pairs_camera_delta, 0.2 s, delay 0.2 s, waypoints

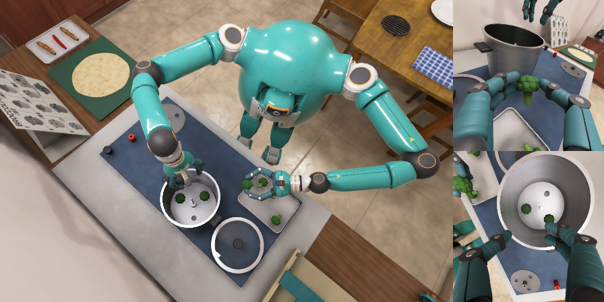R -123 88 809, 14 47 87, -84 52 -15, 54, tips 0 -36 145, 12 34 147, -12 34 147. L 80 119 881, -96 6 29, 0 -98 21, 33, tips 0 25 145, 12 -23 146, -12 -26 147. Base. Camera 1028, 4 -40 -92

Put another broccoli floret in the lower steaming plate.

R: position x=+58 y=-32 z=+5 rotation rx=+2.4 ry=+25.5 rz=+19.1 grip=+1 thumb thumb_x=+0 thumb_y=+1 thumb_z=+1 index index_x=+0 index_y=+0 index_z=+0 middle middle_x=+0 middle_y=+0 middle_z=+0 | L: position x=-37 y=-42 z=-16 rotation rx=-6.9 ry=-11.5 rz=+24.0 grip=-15 thumb thumb_x=+0 thumb_y=-8 thumb_z=-2 index index_x=+0 index_y=+4 index_z=-1 middle middle_x=+0 middle_y=+9 middle_z=-2 | base forward=-1 left=+0 turn_left=+0.0
